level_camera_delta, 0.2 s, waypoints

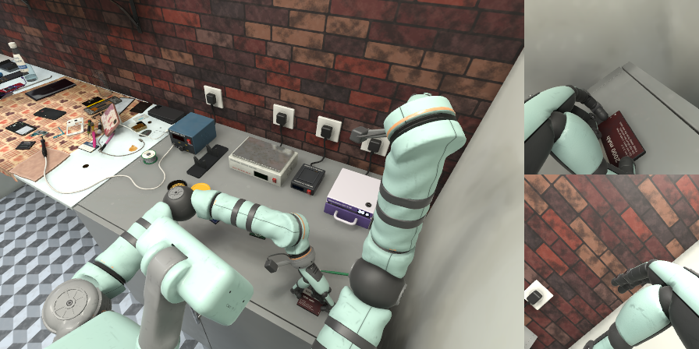R 266 316 457, 25 86 44, 42 -50 76, 81, tips 13 -10 103, 18 89 104, 3 90 105. L 109 726 312, -14 97 -22, -86 0 51, 33, tips 14 -8 92, 13 -70 92, 5 -36 58. Camera 1488, -1 68 73, 100 1 0

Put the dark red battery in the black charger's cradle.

R500500500i500500500 L500493500500500500485t500495500i501506499m500500500
